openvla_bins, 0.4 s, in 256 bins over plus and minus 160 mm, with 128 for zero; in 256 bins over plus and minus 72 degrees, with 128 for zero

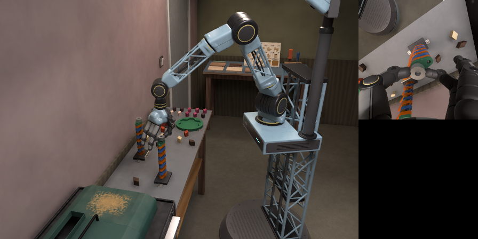R -94 99 1578, 0 90 43, -74 29 -61, 30, tips 0 -29 157, 30 95 176, 0 24 160, -30 95 176. Base. Camera 1017, -2 -90 -43

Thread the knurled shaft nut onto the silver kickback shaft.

128 128 129 129 193 159 24 128 128 128 128 128 128 128 128 128 128 128 128 128 128 128
